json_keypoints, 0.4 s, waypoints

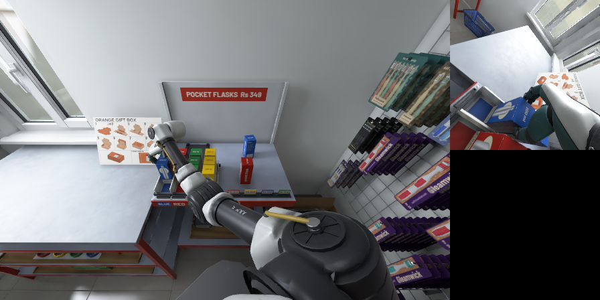R 663 -163 148, 14 -12 -98, 63 77 0, 51, tips 15 12 125, 24 78 125, 7 79 125, -9 41 58, -21 41 53. Base. Head -40 40. Camera 61 -58 674, 58 -49 -65, -64 -77 0
{"arm": {"points": [645.5, -148.9, 265.7, 640.2, -190.7, 147.8, 685.0, -135.7, 147.7], "thumb": [15.2, 12.5, 124.6], "index": [23.9, 78.2, 125.3], "middle": [6.8, 78.5, 125.5], "ring": [-9.4, 40.8, 57.7], "little": [-21.3, 40.6, 52.8]}, "base": [0.0, 0.0, 0.000], "head": [-0.697, 0.701]}

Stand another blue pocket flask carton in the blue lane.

{"arm": {"points": [645.6, -149.2, 273.8, 645.1, -185.1, 156.0, 680.5, -141.7, 155.9], "thumb": [15.3, 23.9, 123.6], "index": [23.1, 72.1, 124.7], "middle": [6.6, 72.4, 124.4], "ring": [-10.0, 43.0, 55.8], "little": [-21.6, 42.2, 50.7]}, "base": [0.1, 0.0, 0.000], "head": [-0.695, 0.701]}
